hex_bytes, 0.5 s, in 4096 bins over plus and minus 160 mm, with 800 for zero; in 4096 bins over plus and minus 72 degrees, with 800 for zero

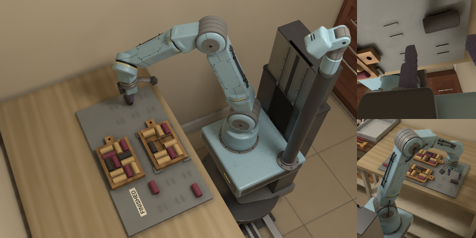R -178 1330 1001, 1 100 0, -38 0 92, 57. Camera 1408, 0 83 56, 100 0 0

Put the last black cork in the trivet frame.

81385E8878057FE7A8356
